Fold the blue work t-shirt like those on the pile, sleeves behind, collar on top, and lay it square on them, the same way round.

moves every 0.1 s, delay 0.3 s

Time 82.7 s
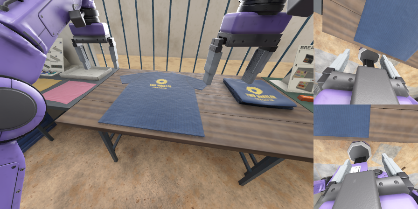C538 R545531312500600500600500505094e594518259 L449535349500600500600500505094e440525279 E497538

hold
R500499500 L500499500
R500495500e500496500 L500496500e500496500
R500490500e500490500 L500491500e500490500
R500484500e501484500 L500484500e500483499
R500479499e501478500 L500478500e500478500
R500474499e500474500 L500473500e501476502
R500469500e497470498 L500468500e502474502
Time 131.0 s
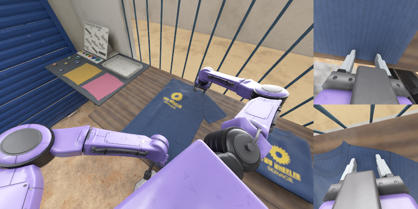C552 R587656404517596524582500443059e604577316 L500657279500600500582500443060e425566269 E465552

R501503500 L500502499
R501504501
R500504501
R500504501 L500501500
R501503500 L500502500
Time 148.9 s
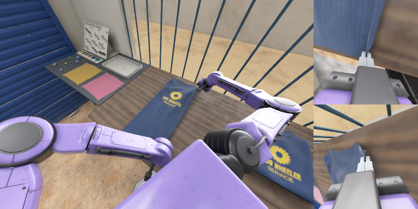C552 R583654408485588546575540448004e611582305 L495655281485598510581519445003e433557269 E465552

hold
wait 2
R500500499501500500520 L499500500500500500520
hold
hold
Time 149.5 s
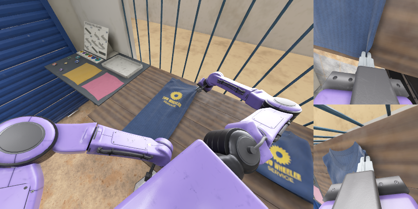C552 R583654408485588546575540448004e611582305 L495656281485598510581518445003e433557269 E465552

hold
hold
hold
hold
hold
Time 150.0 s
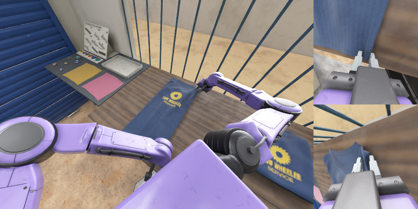C552 R583654408485587546575541448024e611582304 L495656281485598510581518445023e433557269 E465552

R500499500 L500499499
R501497499 L501497499500501499500
R503494497 L502494498499501498500
R506488494 L504489497498501496500
R508482491 L504485496497500495500e487500497
R507478490499499500500 L504481496496500494500
R505476489497499498500 L502480496496500494500
R502476489496499497500 L500479497496500494500
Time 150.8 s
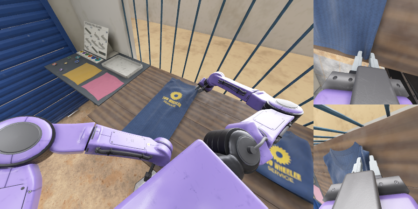C552 R585652407485587546575541448024e612583302 L496653280487599509581516444023e431556268 E465552

R500475489495499496500 L498479497496500494500
R500475488495500496500 L496478498496500494500
R499474488495500497500 L494478499496500494500e475498490
R498474487495499497500 L492479499496500494500e476501490
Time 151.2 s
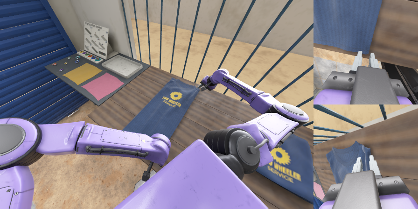C552 R586646404486588545576539448024e613584299 L497648279493600505582509443023e426556267 E465552

R497475488495499497500 L490481499496500495500
R497479490496499497500 L491484500497500496500
R498485492497500497500 L492488500497500497500
R499491495
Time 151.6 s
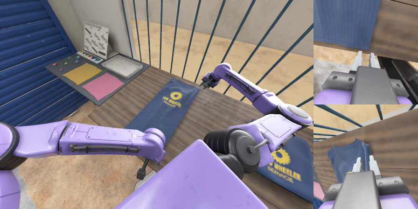C552 R586636400489591539578532446024e614583297 L495640279501600500582500443023e417554263 E465552

L498497500
R500499500499500500500
R500500500
hold
